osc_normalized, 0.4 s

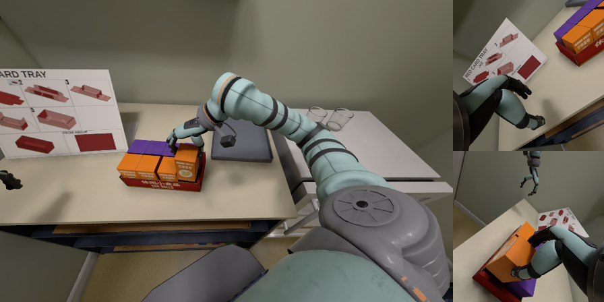R 408 -102 181, 2 8 -100, 54 84 8, 52, tips 14 8 105, 17 72 105, 3 72 105. L 477 289 162, 0 0 -100, -94 35 0, 49, tips 13 -9 104, 17 -71 105, 3 -70 105. Base. Head -30 43. Camera 133 -42 507, 54 -37 -76, -50 -86 7

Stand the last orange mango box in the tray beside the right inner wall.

[0.023, 0.012, -0.007, 0.000, 0.000, 0.000, 0.09, 0.000, 0.000, 0.000, 0.000, 0.000, 0.000, 0.000, 0.000, 0.000, 0.001, 0.003, -0.001, 0.000, 0.000, 0.000, -0.22, 0.000, 0.000, 0.000, 0.000, 0.000, 0.000, 0.000, 0.000, 0.000, 0.000, 0.000, 0.000, 0.000, 0.000]
